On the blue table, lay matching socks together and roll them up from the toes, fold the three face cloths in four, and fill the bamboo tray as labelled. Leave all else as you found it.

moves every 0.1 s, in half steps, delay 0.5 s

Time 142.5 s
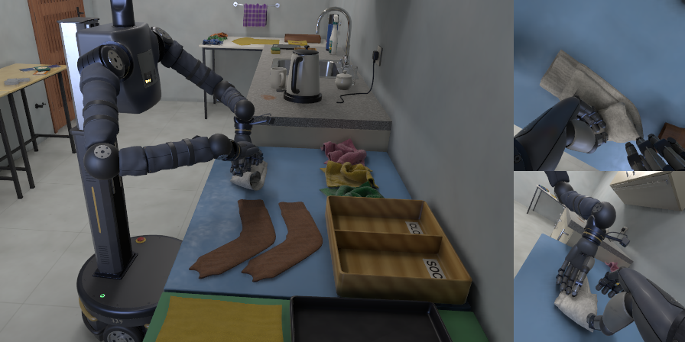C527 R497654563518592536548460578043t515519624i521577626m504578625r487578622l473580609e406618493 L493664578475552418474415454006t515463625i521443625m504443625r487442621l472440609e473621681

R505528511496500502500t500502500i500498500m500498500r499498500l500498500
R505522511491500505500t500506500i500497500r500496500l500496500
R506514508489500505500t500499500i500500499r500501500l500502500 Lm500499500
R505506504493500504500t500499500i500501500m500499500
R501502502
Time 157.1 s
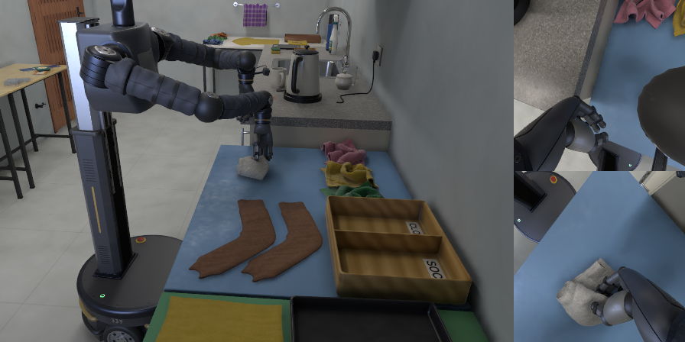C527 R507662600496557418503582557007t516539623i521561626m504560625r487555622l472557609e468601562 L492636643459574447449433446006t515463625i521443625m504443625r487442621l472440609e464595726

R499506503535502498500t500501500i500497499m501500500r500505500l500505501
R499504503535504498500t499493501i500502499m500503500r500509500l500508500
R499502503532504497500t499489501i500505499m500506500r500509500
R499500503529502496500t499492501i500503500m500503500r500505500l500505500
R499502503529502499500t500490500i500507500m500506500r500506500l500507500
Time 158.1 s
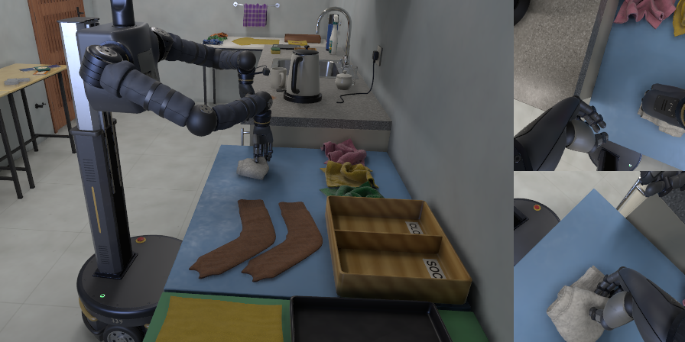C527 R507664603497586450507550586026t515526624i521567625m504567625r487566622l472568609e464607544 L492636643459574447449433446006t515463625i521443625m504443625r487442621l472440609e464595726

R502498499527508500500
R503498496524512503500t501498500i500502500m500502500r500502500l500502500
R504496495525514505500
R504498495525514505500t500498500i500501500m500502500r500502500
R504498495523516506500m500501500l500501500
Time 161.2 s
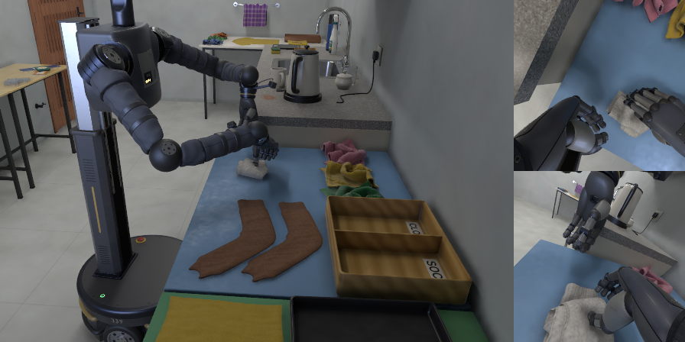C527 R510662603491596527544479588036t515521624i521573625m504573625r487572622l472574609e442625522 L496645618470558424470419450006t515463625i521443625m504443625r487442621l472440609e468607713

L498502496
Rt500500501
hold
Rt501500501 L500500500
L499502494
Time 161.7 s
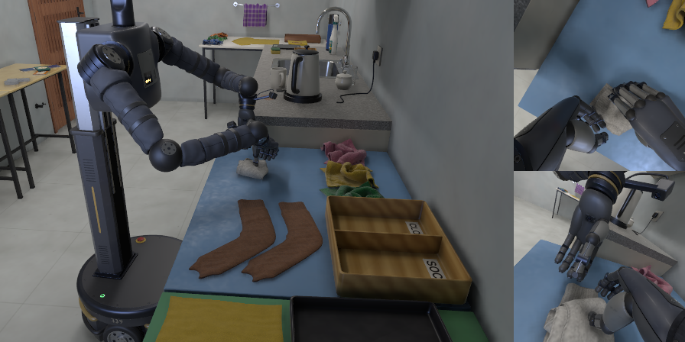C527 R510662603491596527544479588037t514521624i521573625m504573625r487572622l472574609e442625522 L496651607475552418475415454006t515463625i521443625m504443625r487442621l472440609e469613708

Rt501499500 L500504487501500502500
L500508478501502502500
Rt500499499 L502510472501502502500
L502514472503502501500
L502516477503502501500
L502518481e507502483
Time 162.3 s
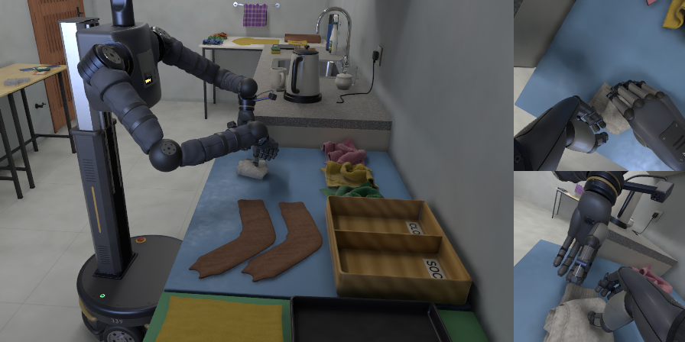C527 R510662603491596527544479588036t515522625i521573625m504573625r487572622l472574609e442625522 L496651606475552418475415454006t515463625i521443625m504443625r487442621l472440609e469613706

L503522487
L502524490500502500500
L501528493
L502526495
L501522497
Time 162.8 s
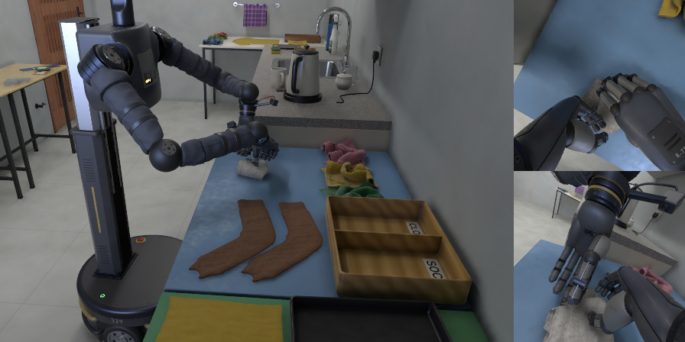C527 R510662603491596527544479588036t515521624i521573625m504573625r487572622l472574609e442625522 L496655599473553420475415453006t515463625i521443625m504443625r487442621l472440609e471615700

L499512498
Li500499501m500499501
hold
hold
hold
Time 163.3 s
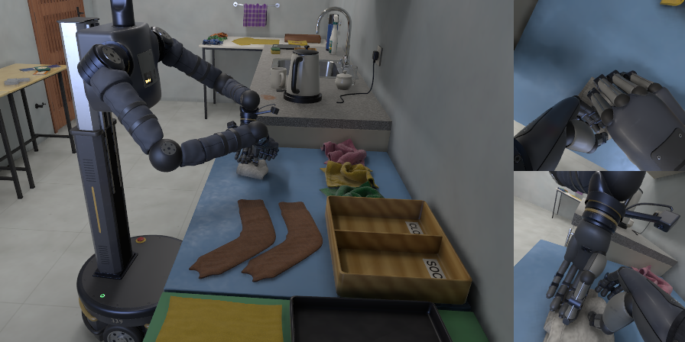C527 R510662603491596527544479588037t515521624i521573625m504573625r487572622l472574609e442625522 L496662598472553420475415453005t515463625i521443625m504443625r487442621l472440609e471617697

Rt500500501
Lm500498501
hold
Li501498500
L500500500
hold
Lm499498500
Rt500499499
hold
Li500499501
L500500500m500499500
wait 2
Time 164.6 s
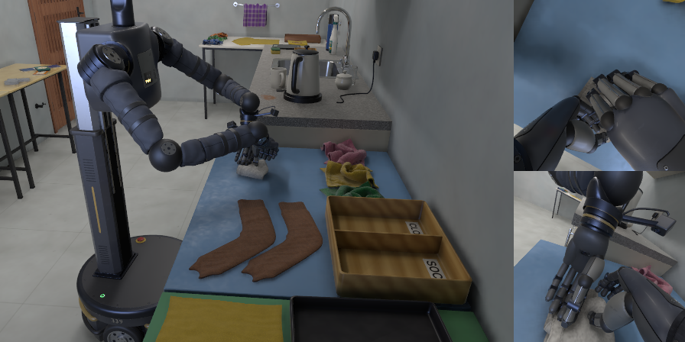C527 R510662603491596527544479588036t515522624i521573625m504573625r487572622l472574609e442625522 L496662598472553420475415453006t515463625i521443625m503442625r487442621l472440609e471617697

R506490499t500497500i500502500m500502500r500503500l500503500
R510480497t500494500i500505500m500505500r500506500l500506500 Lm501499501
R509468495t500485500i500511500m500512500r500512500l500512500
R505462493501500497500t500489500m500510500 Li499499500
R500458482503498492500t500494500
R494460471503498489500
R492468466505498488500t500493500i500509500m500508500r500509500l501505499 Li500498500
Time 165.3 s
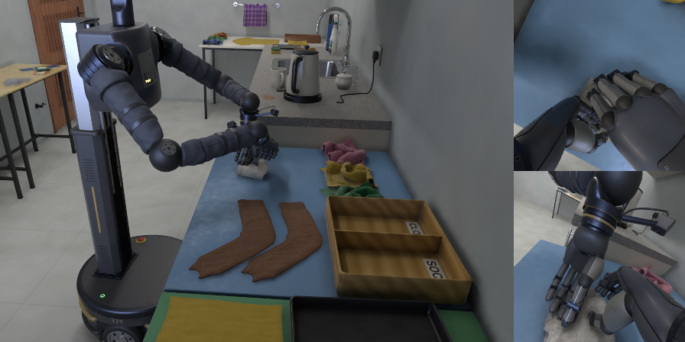C527 R511661602491596527544479588039t515520624i521574625m504574625r487574622l472576609e443624522 L496662598472553420475415453006t515463625i521443626m504443625r487442621l472440609e471617697

R488476463507498487500m500508500
R479486464510498484500 Lm499499500
R471492465513500482500l500503499
R471496470512500485500 Li501499500
R477498478508500489500
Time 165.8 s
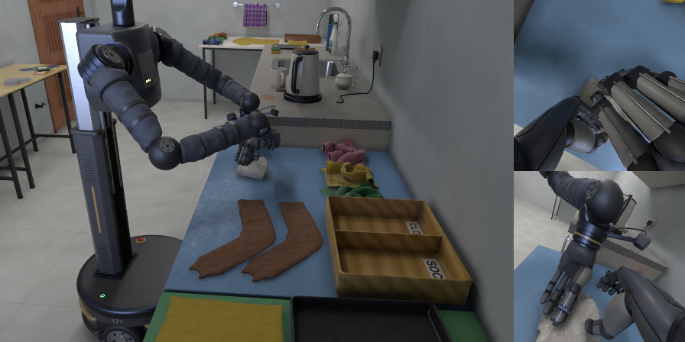C527 R511650597497595530541474587063t515508624i521586625m504586625r487586622l472588609e440621516 L496662598472553420475415453006t515463625i520443625m504442625r487442621l472440609e471617697

R488500490504500494500 Li501499501
hold
hold
Lm500500501
Li500499500
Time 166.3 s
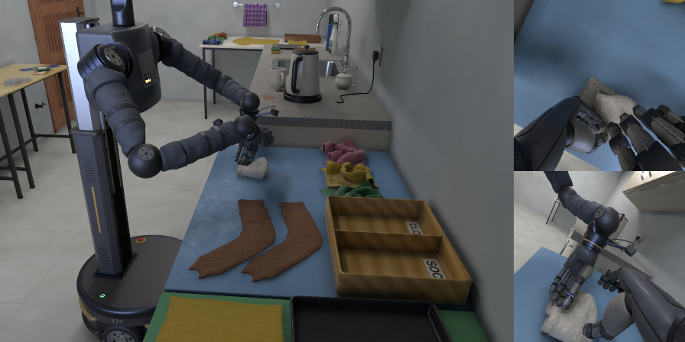C527 R505647589510592538536461585075t515502624i521592625m504592625r487593622l473594608e427624507 L496662597472553420475415453006t515463625i521443625m504442625r487442621l472440609e471617698

Rt500504500i500497500m500497500r500499500l500495502
R498506496502498499500t500507500i500495500m500495500r500496500l500493502 Lm501500500
R495512491504496498500i500495500m500495500
R493518486504494498500i500495500m500495500r500496500
R492524484504494495500t500505500i500498500m500499500r500495500 Li499498500
R491528487506492495500t500501500i500498500m500498500r500499500 Lm500499499
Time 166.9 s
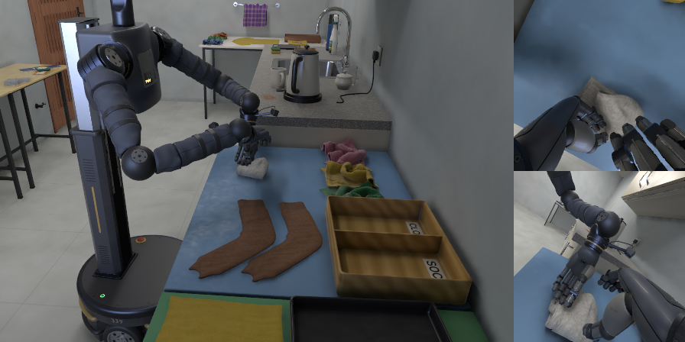C527 R504647588512591539535459584075t515502624i521592625m504592625r487593622l473593608e427624507 L496662598472553420475415453006t515463625i521443625m504443626r487442621l472440609e471617697

R493528490506492495500t500503500i500498500r500497500
R495528496506494495500i500499500m500499500 Lm499499500
R497528499507496496500t500500501r500499500l500501500e492510506
R500528504507498496500t500497500i500501500
R504528507507498496500t500497500m500501500 Li501499501
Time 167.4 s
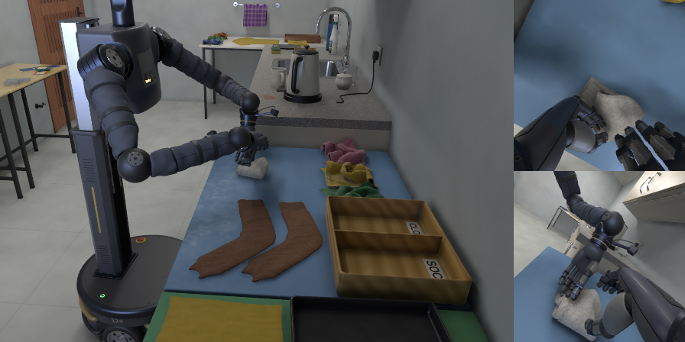C527 R503653585512589544529455584061t515510624i521586625m504586625r487587622l473587609e423627507 L496662598472553420475415453006t515463625i521443625m505443625r487442621l472440609e471617697

R503524510508498498500
R502518508506500499500
R501510506
hold
hold
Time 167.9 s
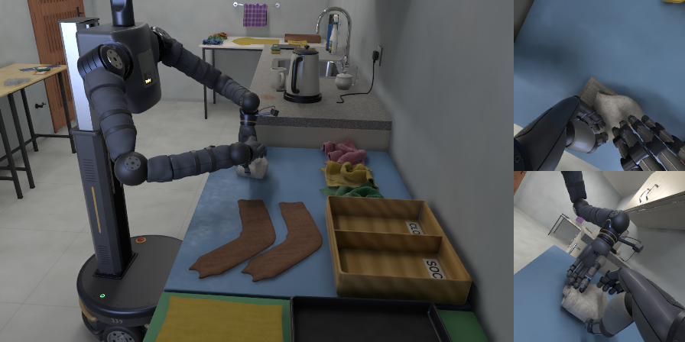C527 R502661586514585551524447582062t515509624i521585625m504585625r487586622l473588609e421631510 L496662598472553420475415453006t515463625i521442625m504443625r487442621l472440609e471617697

hold
L498486510
L497468520t500504499i500496500m501495500r500496500l501497500
L494454537504504498500t500507500i500491500m501491501r500493500l501493500
L493448553509510495500i500493500m500494500
L494446564512514494500i500497500l500496500
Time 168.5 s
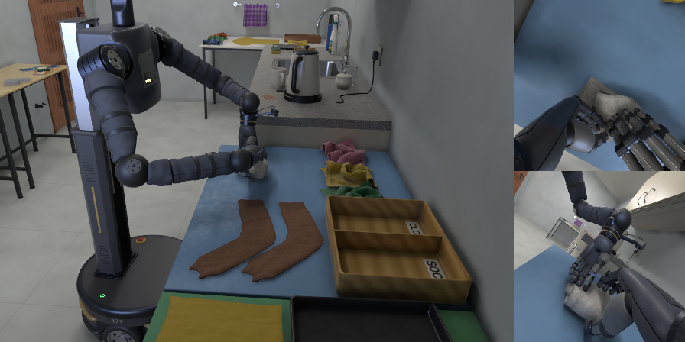C527 R503663587514584552524446581062t515508624i521585625m504586625r487586622l473588609e420632512 L496662598472553420475415453006t515463625i521442626m504443625r487442621l472440609e471617697

L494450568514516493500t500503500i500498500m500498500r500497500l500497500
L493456566516518492500t500511500i500491500m500490500r500489500l500490500
L494460559516518492500
L498464548515520490500
L500468540516522487500
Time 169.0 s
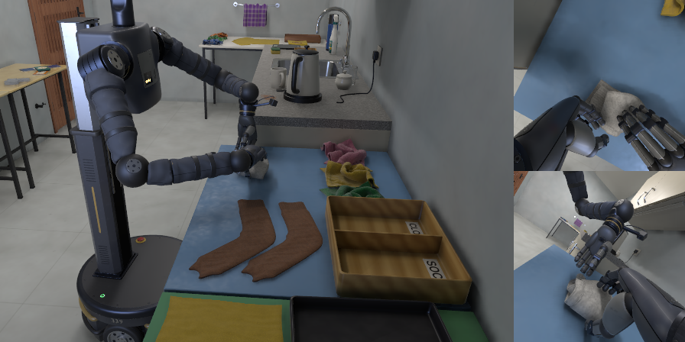C527 R503663587514584552524446581062t515508624i521585625m504586625r487586622l473588609e420632512 L495652607470557424470418451019t515470625i521435626m504435625r487436621l473434609e471611706

L499472534518522486500
L500474531517522485500
L501476529517524485500
L501476529517524485500
L500478527515522486500
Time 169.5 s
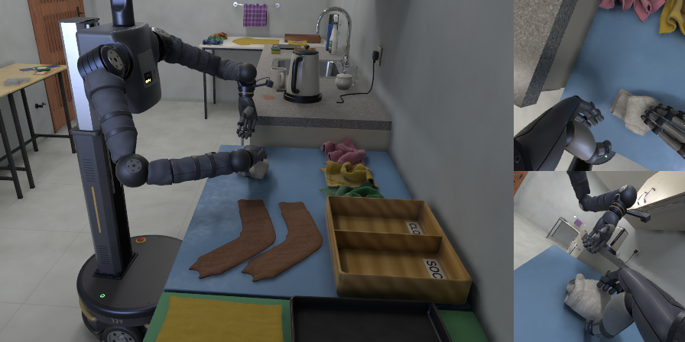C527 R503663587514584552524446581062t515508624i521585625m504586625r487586622l473588609e420632512 L494640625464572441452431446039t515480625i521426626m504426625r487425621l473424609e471601714

L499478525515522486500e505470509
L498480523517522485500
L500480522517522485500
L498480523515522486500
L499480525515522486500e499470512
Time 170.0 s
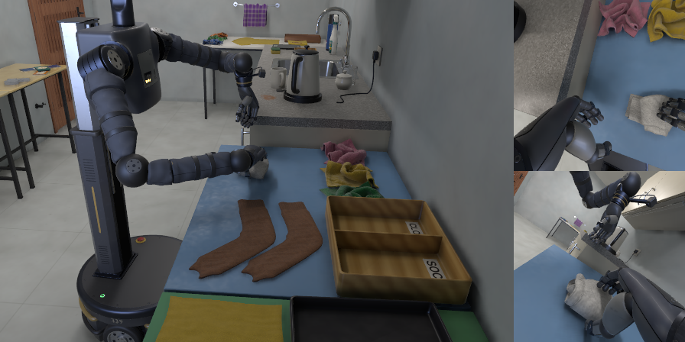C527 R503663587514584552524446581062t515508624i521585625m504586625r487586622l473588609e420632512 L494634634464585461432448449040t515481625i521426626m504426625r487425621l473423609e472595716

L498482526517522485500e500460513
R500500500 L496482527514524484500e494464519
L495482530510524484500
L494482532506524481500
L493484530503526480500
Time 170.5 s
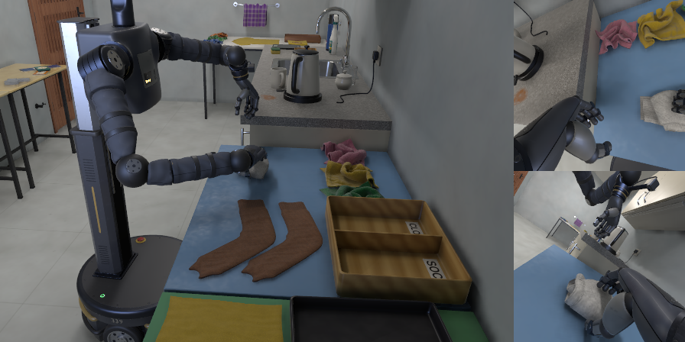C527 R503663587514584552524446581062t515508624i521585625m504586625r487586622l473588609e420632512 L494630640470593479417464457040t515481625i521426626m504426625r487425621l473423609e473587718

L491484531504526482500
L491484531504524482500
L492484529503524483500
L495488525502520486500
L498492519502514490500
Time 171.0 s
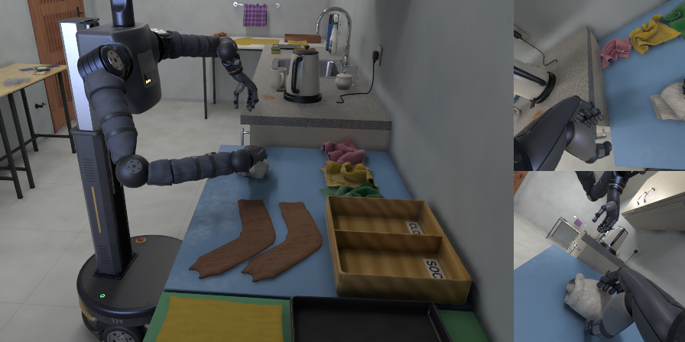C527 R503663587514584552524446581062t515508624i521585625m504586625r487586622l473588609e420633512 L493624650485599495404485477040t515481625i521426626m504426625r487425621l473423609e468581727

L500496509
hold
L500500500500500500500
L500500500
Rt500501500i500499500m500499500r500499500
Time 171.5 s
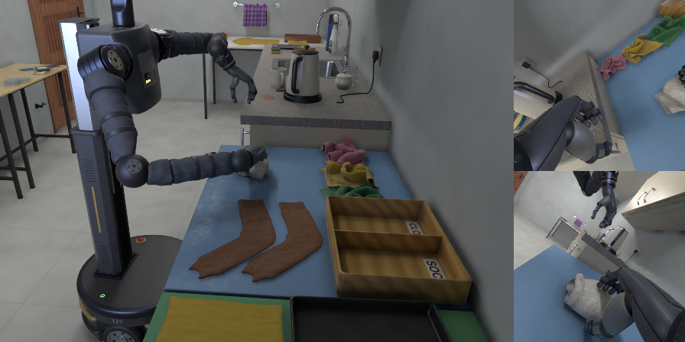C527 R503663587514584552524446581062t515508624i521585625m504586625r487586622l473588609e420633512 L492621657498600500400498495040t515481625i521426626m504426625r487425621l473423609e457578737

R503492501497496499500
R505484502494490501500
R507476505487484502500
R507470510483478502500
R509470513483474502500
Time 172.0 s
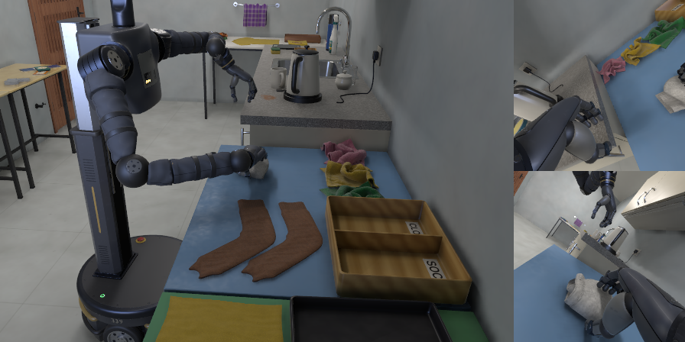C527 R503663587514584552523446581062t515509624i521585625m504586625r487585622l473588609e420633512 L492621657499600500400499497040t515481625i521426626m504426625r487425621l473423609e456578737

R508474516483474502500t500503500i500497500m500497500r500498500l500498500
R506482520479480502500t500505500i500495500m500495500r500495500l500490500
R504488525474488502500t500505500i500495500m500495500
R502492535471496501500t500505500i500495500m500495500r500495500l500497499
R500494545469498500500t500506500i500495500m500495500r500495500l500497500
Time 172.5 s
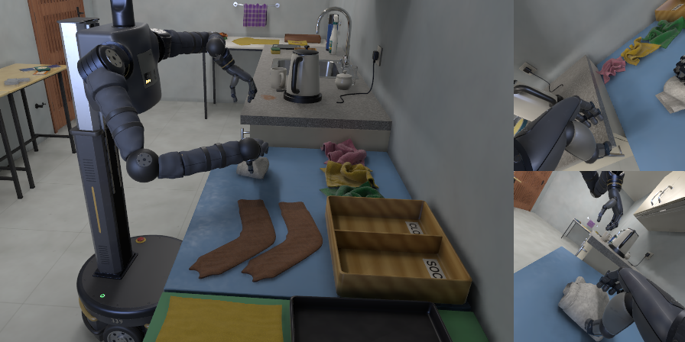C527 R504657589505590544510456589061t515509624i521584625m504585625r487585622l473588609e431627513 L492621657499600500400499497040t515481625i521426626m504426625r487425621l473423609e456578737

R499496546469500500500t500504500i500495500m500495500r500495500l500496500
R499498541470500499500t500504500i500495500m500495500r500494499l500495500
R499510534470500499500t500504500i500496500m500495500
R500526527473500500500t500504500i500497500r500497500
R500536518478500500500t500502500m500499500
